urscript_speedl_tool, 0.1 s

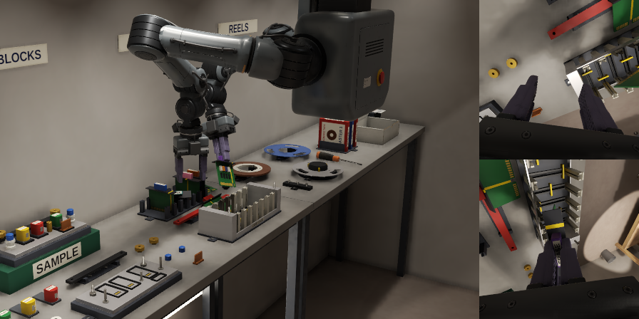R -43 570 1973, 18 87 -47, 85 -37 -37, 11. L -134 594 1852, 0 100 0, 93 0 36, 60. Base. Camera 1626, 0 28 96, 100 -1 0

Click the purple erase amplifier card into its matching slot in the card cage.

speedl(in_tool([-0.018, 0.031, 0.033, 0.21, 0.37, -1.13]), a=5) # right
rq_move(255) # right
speedl(in_tool([0.000, 0.000, 0.000, 0.00, 0.00, 0.00]), a=5) # left
rq_move(92) # left
set_base([0.000, 0.000, 0.00])
